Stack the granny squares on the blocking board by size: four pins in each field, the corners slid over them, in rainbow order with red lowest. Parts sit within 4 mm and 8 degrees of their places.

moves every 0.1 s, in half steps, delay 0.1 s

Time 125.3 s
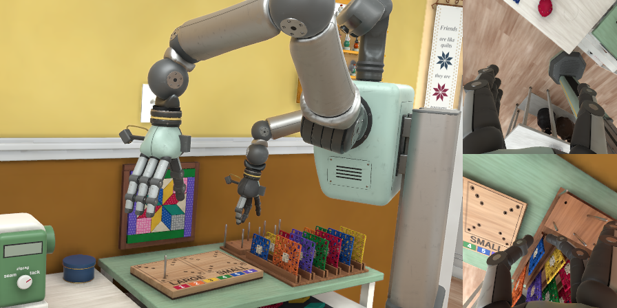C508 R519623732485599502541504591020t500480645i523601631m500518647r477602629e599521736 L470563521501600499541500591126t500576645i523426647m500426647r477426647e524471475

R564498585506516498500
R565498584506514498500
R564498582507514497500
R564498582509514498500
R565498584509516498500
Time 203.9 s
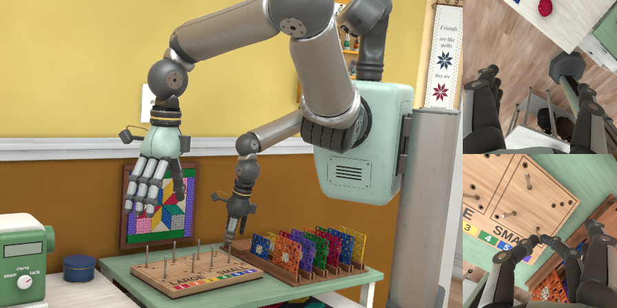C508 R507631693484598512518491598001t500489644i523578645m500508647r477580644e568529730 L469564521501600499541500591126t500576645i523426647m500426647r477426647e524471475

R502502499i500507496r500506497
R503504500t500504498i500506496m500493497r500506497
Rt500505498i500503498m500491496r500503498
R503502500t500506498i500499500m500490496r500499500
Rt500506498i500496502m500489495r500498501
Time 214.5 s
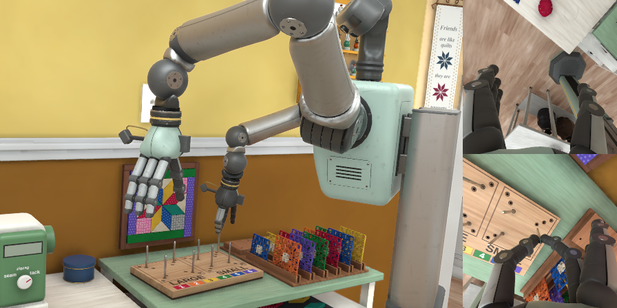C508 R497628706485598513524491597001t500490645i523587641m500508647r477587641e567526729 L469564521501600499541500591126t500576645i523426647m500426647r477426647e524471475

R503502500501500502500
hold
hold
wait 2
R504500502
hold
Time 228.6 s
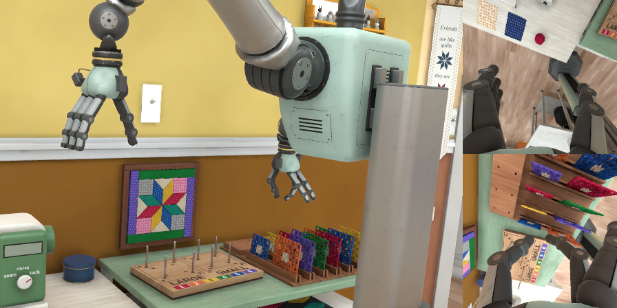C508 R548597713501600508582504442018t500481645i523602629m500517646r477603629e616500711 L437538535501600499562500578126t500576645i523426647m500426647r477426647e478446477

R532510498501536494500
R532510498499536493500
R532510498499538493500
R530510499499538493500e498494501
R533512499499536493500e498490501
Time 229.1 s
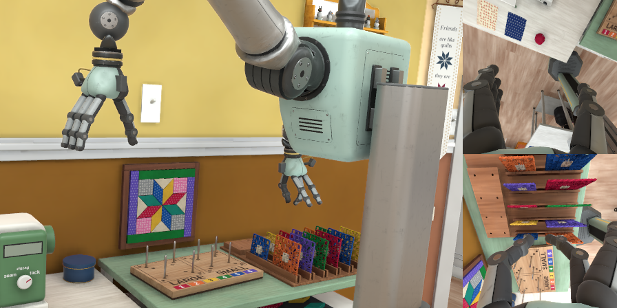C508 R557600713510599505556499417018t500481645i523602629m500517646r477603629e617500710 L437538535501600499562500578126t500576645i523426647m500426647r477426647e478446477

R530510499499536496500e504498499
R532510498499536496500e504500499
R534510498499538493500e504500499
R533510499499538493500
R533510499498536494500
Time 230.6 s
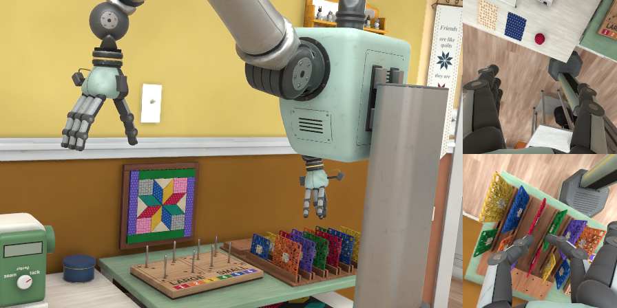C508 R583610713522596482450496414018t500481645i523602629m500517646r477603629e626502707 L437538535501600499562500578126t500576645i523426647m500426647r477426647e478446477

R532510498498536494500
R527516499499538493500
R518520501499538493500
R510522500499532496500
R503520500499526496500
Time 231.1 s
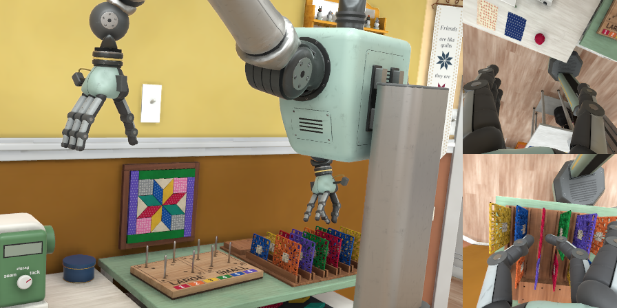C508 R589615713520594474423498436018t500481645i523602629m500517646r477603629e628504707 L437538535501600499562500578126t500576645i523426647m500426647r477426647e478446477

R502514499500518497500
R502506499502508499500
R502500499500504500500
hold
hold
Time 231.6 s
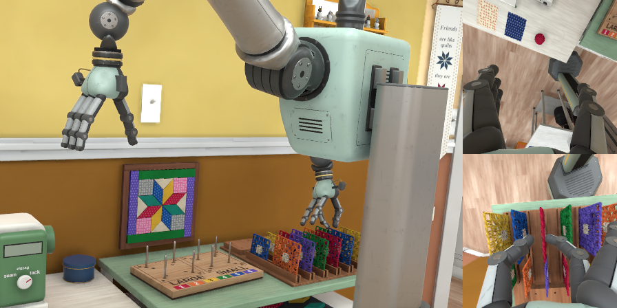C508 R589618713519594471418499443018t500481645i523602629m500517646r477603629e627505707 L437538535501600499562500578126t500576645i523426647m500426647r477426647e478446477

hold
R502500499
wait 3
R497508497
R495520497
R495536497502498499500
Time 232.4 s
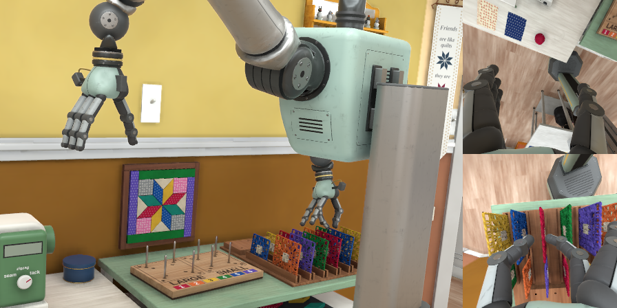C508 R589619713519594471418499443018t500481645i523602629m500517646r477603629e626506707 L437538535501600499562500578126t500576645i523426647m500426647r477426647e478446477

R495548497e466518509
R496550498
R499548498500500500500t500502500m500499500
R503536497t500506500m500496500
R500522497
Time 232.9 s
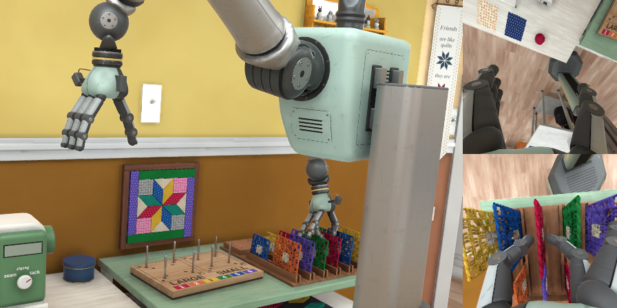C508 R587633713520594471418500442016t500483645i523602629m500516646r477603629e618511709 L437538536501600499562500578126t500576645i523426647m500426647r477426647e478446477

R502510499t500506500m500496500
Rt500506500m500496500
Rt500506500m500496500
Rt500506500m500496500
Rt500501499m500499499
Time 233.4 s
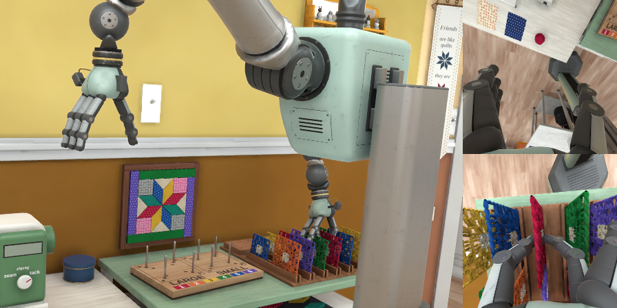C508 R588634713520594472418500442004t500490645i523602629m500511647r477603629e618512709 L437538535501600499562500578126t500576645i523426647m500426647r477426647e478446477

Rt500505497i500498502m500491496r500497502
R500496497t500509495i500494505m500484492r500494505
R500488497t500512494m500481491r500494505
R502474499i500494505r500494505
R502454499501504504500i500494505r500494505
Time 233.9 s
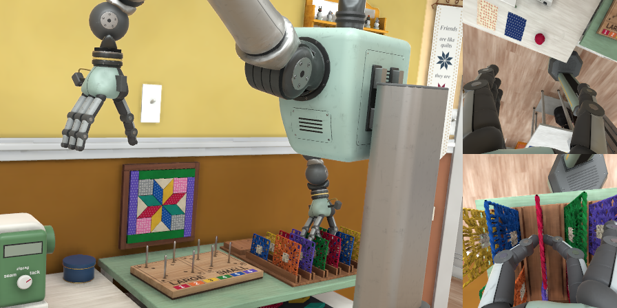C508 R587633712520594472418500442001t500491644i523598633m500510646r477598633e619511709 L437538536501600499562500578126t500576645i523426647m500426647r477426647e478446477

R503434497501506507500i500493505r500493505
R505414496501512514500i500493505r500493504
R506404498503518523500i500493504r500493504
R506396498504520527500i500493504r500493504
R503396495501520527500i500493504r500493504
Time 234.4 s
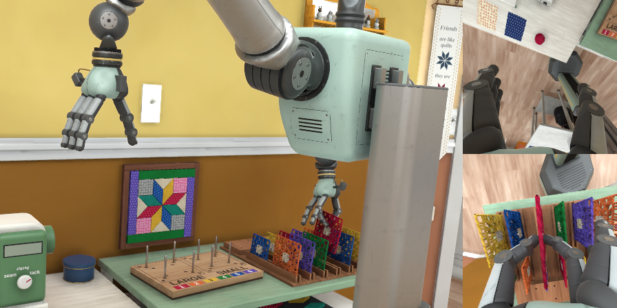C508 R588608713501596474413488453001t500491644i523587641m500510646r477587640e642499700 L437538536501600499562500578126t500576645i523426647m500426647r477426647e478446477

R490414490501520527500i500493504r500493504
R470436485501520527500i500494503r500493504
R443470474503520526500e535498470
R422496468504520527500
R412512461503520529500i500498501
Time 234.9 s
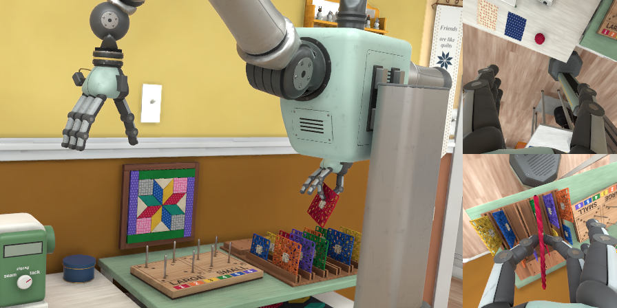C508 R578595708475594478411469468001t500491644i523580644m500510646r477579645e655495690 L437538535501600499562500578126t500576645i523426647m500426647r477426647e478446477

R405518459504522530500
R404520457504522530500
R404520454504522530500
R402522456505522529500
R402522456505522529500
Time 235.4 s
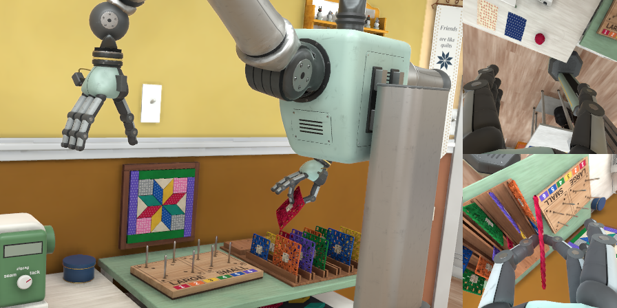C508 R551599697447584489418446485001t500491644i523578645m500510646r477578645e651498693 L437538535501600499562500578126t500576645i523426647m500426647r477426647e478446477

R400522455505520529500
R401522457505520529500e422538547
R400524455504522530500e404548550
R404524457505522529500e393562543
R403526453507522531500
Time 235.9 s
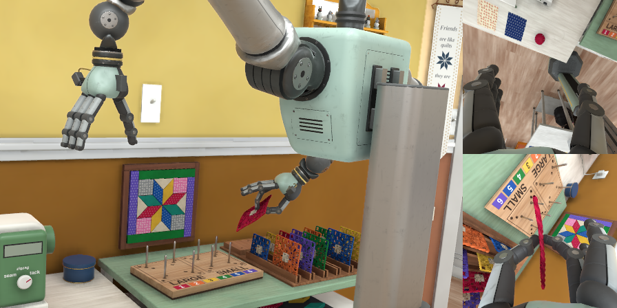C508 R523604686426567505433426498001t500491644i523578645m500510646r477578645e629509705 L437538535501600499562500578126t500576645i523426647m500426647r477426647e478446477

R403524453507522531500
R401524454505522529500
R399524451505522529500
R399524451505522529500e383620451
R399524451505522529500e383616432
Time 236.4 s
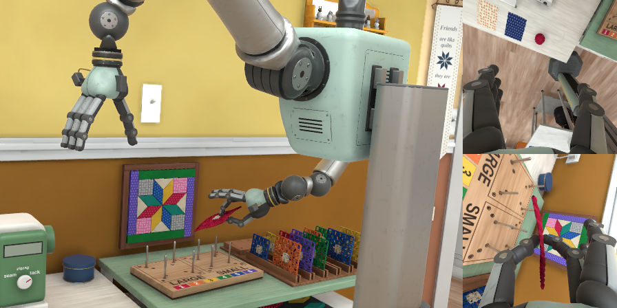C508 R495610675414544524456411506001t500491644i523578645m500510646r477578645e599538701 L437538535501600499562500578126t500576645i523426647m500426647r477426647e478446477

R399524451505522529500e391610413
R403526453505522529500e401602397
R420534459505520529500e415592389
R441546468504518525500e433578385
R468548480504516520500
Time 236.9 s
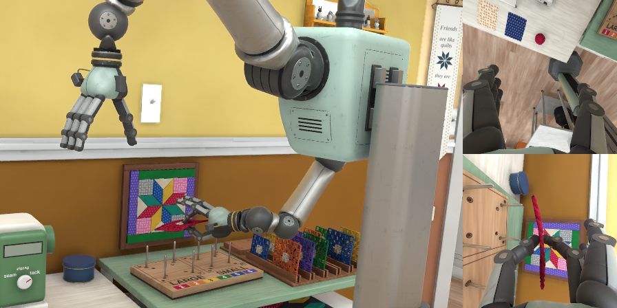C508 R468619664412518544485402509001t500491644i523578645m500510646r477578645e575564675 L437538535501600499562500578126t500576645i523426647m500426647r477426647e478446477

R488544489503512516500
R501532494502506509500e497532438
R502514499e505518468
R503506500500502500500e503508485
R503502500e498504494
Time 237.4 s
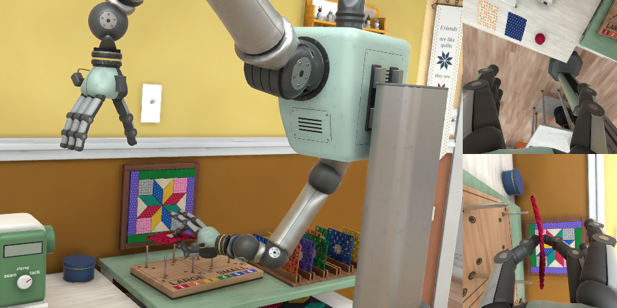C508 R467625663414510549493401508001t500491644i523578645m500510646r477578645e573571661 L437538535501600499562500578126t500576645i523426647m500426647r477426647e478446477

hold
hold
hold
hold
hold
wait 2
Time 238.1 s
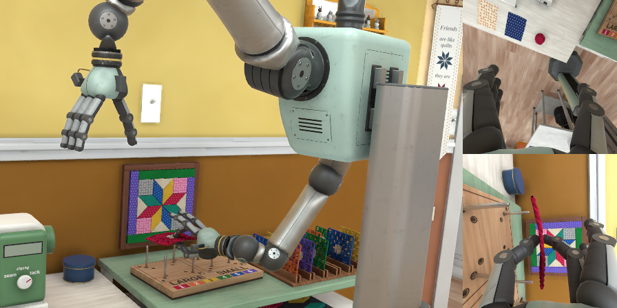C508 R467626662414510550493401508001t500491644i523578645m500510646r477578645e573571661 L437538535501600499562500578126t500576645i523426647m500426647r477426647e478446477

hold
R503506500503500503500
R503514497502500506500
R502518496503500507500
R501518494503500507500
R502520496502500506500
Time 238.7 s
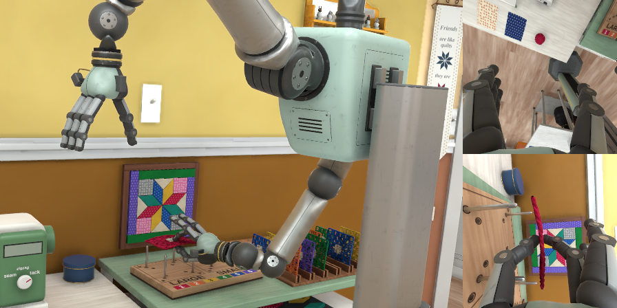C508 R466630662413505550498400506001t500491644i523578645m500510646r477578645e571574653 L437538535501600499562500578126t500576645i523426647m500426647r477426647e478446477

R502518499503500503500
R503518500501500502500
R503514500
R504516499
R504516499
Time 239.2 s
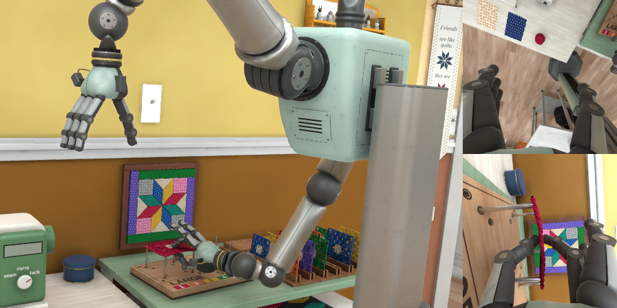C508 R466635661413503550500400505001t500491644i523578645m500510646r477578645e569575645 L437538535501600499562500578126t500576645i523426647m500426647r477426647e478446477

R503510500
hold
R503500500
hold
hold
hold
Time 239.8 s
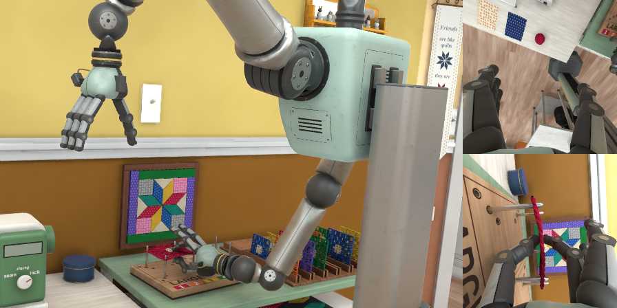C508 R466636661413503550499400505001t500491644i523578645m500510646r477578645e569576643 L437538535501600499562500578126t500576645i523426647m500426647r477426647e478446477

R501506502495500497500
R501512502491500492500
R503512503484500487500
R501508502479500484500t500508497m500486494
R503506503478500482500t500503499m500495498e515482570
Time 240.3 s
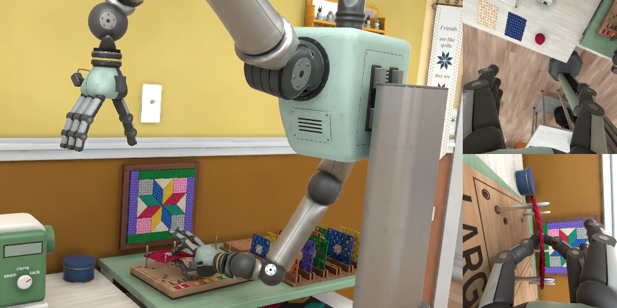C508 R466640661414516549490402516001t500491644i523578645m500510646r477578645e572574652 L437538535501600499562500578126t500576645i523426647m500426647r477426647e478446477

R501506504479498481500t500499500m500501500
R499506506479498481500
R498506504478500482500t500499500
R498508504478500482500t500499500m500501500
R501508504478500482500t500497500m500503500
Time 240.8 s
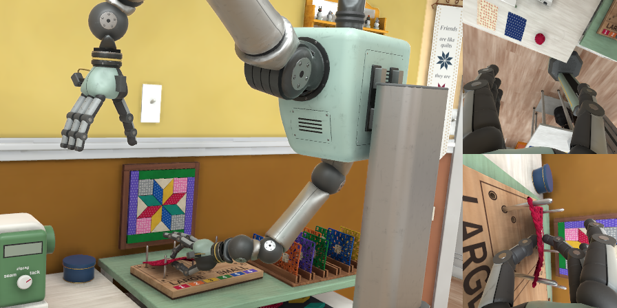C508 R466643662420543541472411537006t500489645i523578645m500512646r477578645e576569666 L437538535501600499562500578126t500576645i523426647m500426647r477426647e478446477

R506508501478500482500t500492500i500508496m500506500r500508496
R509508492478498482500t500492500i500514492m500506500r500514492
R516504482483498485500t500494500i500519488m500503500r500517489e512488524
R524500476488500489500i500516489r500516489
R532500466i500512491r500512491
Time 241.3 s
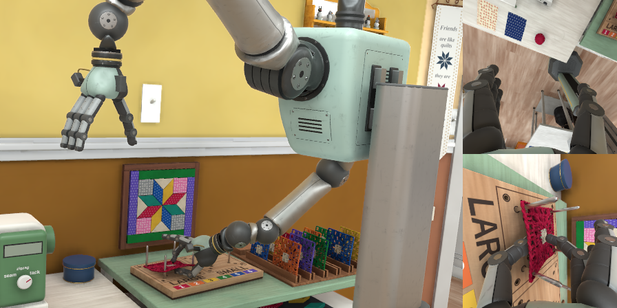C508 R469644659426559533461422549018t500482645i523595635m500517646r477594636e581566673 L437538535501600499562500578126t500576645i523426647m500426647r477426647e478446477

R534502462r500508494
R524500476i500504497
Rr500502498
Rt500498501
hold
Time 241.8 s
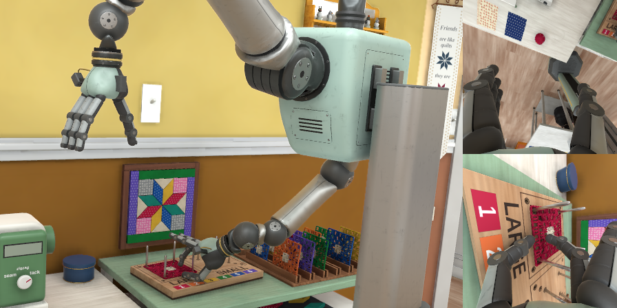C508 R473644653427559533460423550017t500483644i523602630m500517646r477601631e583567672 L437538535501600499562500578126t500576645i523426647m500426647r477426647e478446477

Rr500503497
R501490502499496498500t500497501i500501499
R501480502498492494500
R505462503497486490500t500499500e514470546
R515448506499478486500
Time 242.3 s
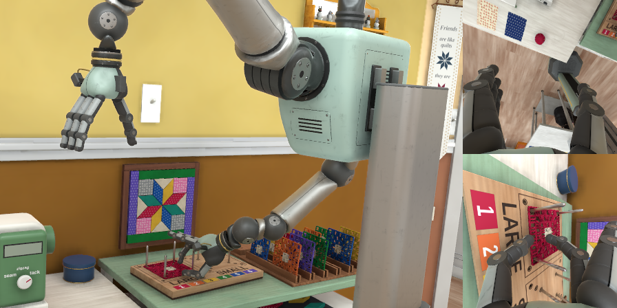C508 R474640654427563528454426548019t500480645i523601630m500517646r477600631e585564678 L437538535501600499562500578126t500576645i523426647m500426647r477426647e478446477

R534442519499472483500t500501500
R557444529496470480500
R582456534496470480500
R598468542496470480500e574422563
R602476544495470478500e565418555
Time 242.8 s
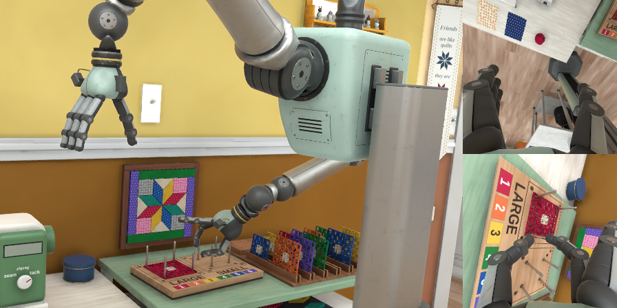C508 R491628661435575508430436533018t500481645i523601630m500517646r477600631e602547695 L437538535501600499562500578126t500576645i523426647m500426647r477426647e478446477

R600476545497470477500e562420545
R600476545497468477500e557422536
R598478542497468477500e550428527
R595478541497468477500e542432520
R587480538495468478500
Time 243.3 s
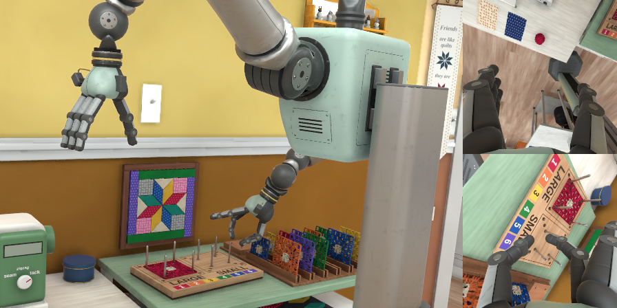C508 R517622672452587490413453510018t500481645i523601630m500517646r477600631e617527704 L437538535501600499562500578126t500576645i523426647m500426647r477426647e478446477

R581480537497468477500
R575482532497468477500
R568482530497470477500
R564484528497470477500
R557486526497468477500
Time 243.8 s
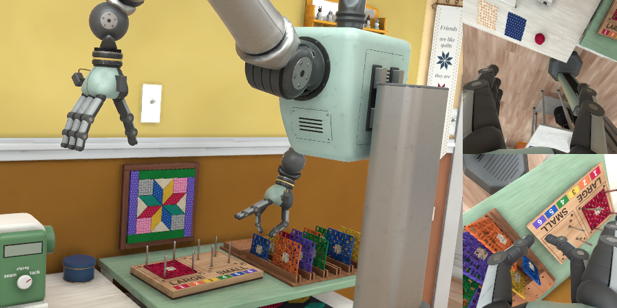C508 R539617682479595476405474481018t500481645i523601631m500517646r477600631e622517706 L437538535501600499562500578126t500576645i523426647m500426647r477426647e478446477

R550488521497468477500
R542490517497470477500
R537490514497470477500
R531492513497470477500
R527498511498470478500e443498512
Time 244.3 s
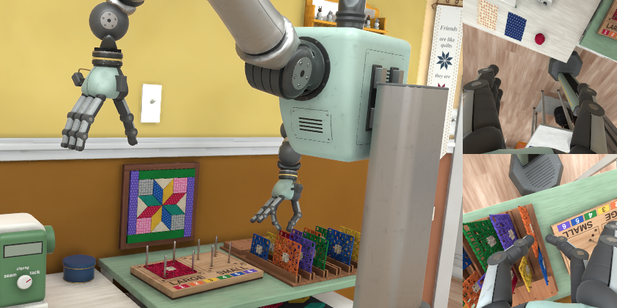C508 R549615687504596471410490457018t500481645i523601631m500517646r477600631e614516709 L437538535501600499562500578126t500576645i523426647m500426647r477426647e478446477

R519512505498474481500e438496512
R510522502499480486500e439500508
R506520501500486490500e453500505
R503512500499494496500e474498503
Re488496502
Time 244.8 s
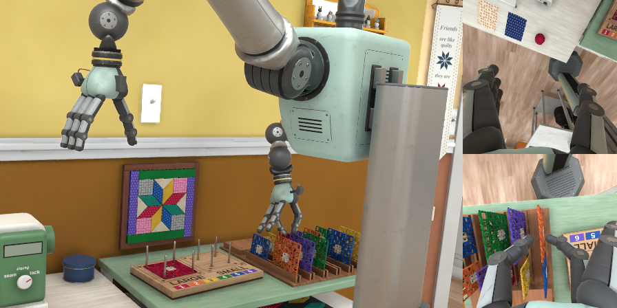C508 R552619688520594471418500442018t500481645i523601631m500517646r477600631e601515711 L437538535501600499562500578126t500576645i523426647m500426647r477426647e478446477

R502500499
hold
hold
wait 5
R500500497
hold
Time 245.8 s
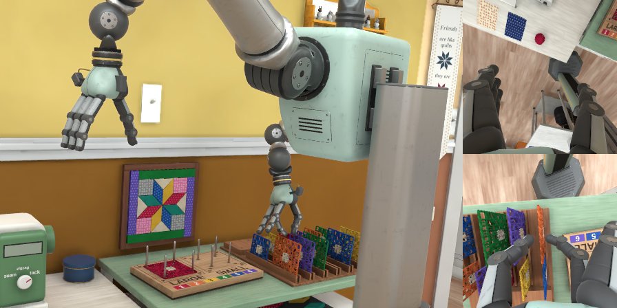C508 R552620687520594471418500442018t500481645i523601631m500517646r477600631e601515711 L437538535501600499562500578126t500576645i523426647m500426647r477426647e478446477

hold
hold
R502506499e491496502
R502518499e486498501
R500532497e482504499
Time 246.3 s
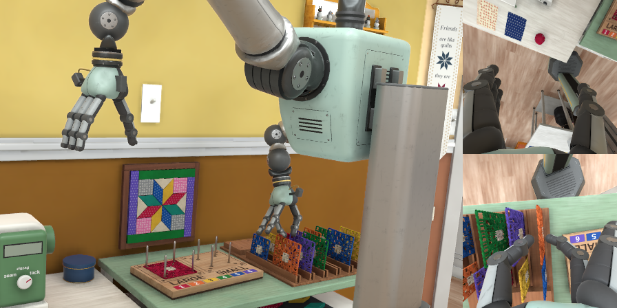C508 R552623687520594471418500442018t500481645i523601631m500517646r477600631e599515711 L437538535501600499562500578126t500576645i523426647m500426647r477426647e478446477

R499542498e477512498
R500546500
R502542499t500502500r500502498
R502530499t500506500m500496501
R502520499
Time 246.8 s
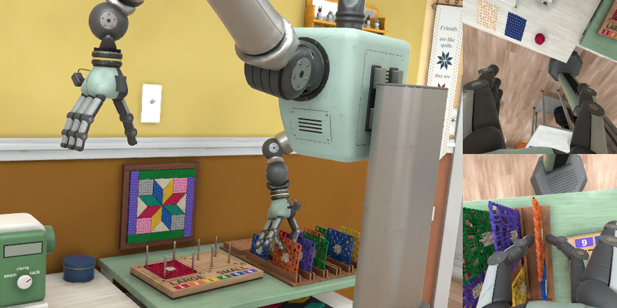C508 R551633687520594471418500442015t500484645i523601631m500516647r477600632e595519710 L437538535501600499562500578126t500576645i523426647m500426647r477426647e478446477

Rt500506500m500496500
R502502499t500506500m500494500
Rt500505500m500494500
Rt500506500
Rt500502499m500498499
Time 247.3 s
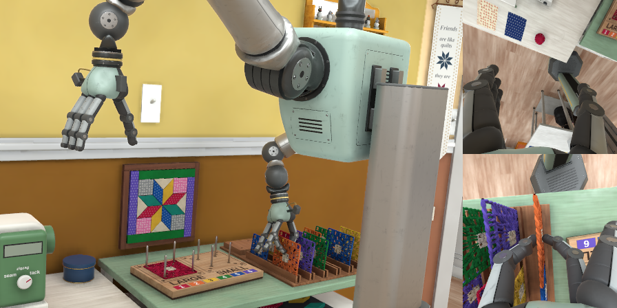C508 R551634687520594471418500442004t500490646i523601631m500511648r477600632e594520710 L437538535501600499562500578126t500576645i523426647m500426647r477426647e478446477

Rt500506497i500500499m500491495r500502499
R504498499t500510495i500497503m500483492r500498501
R504488499t500512494i500494505m500480490r500495504
R502476499i500493505r500494505
R502458499503504503500t500512494i500493505r500494505
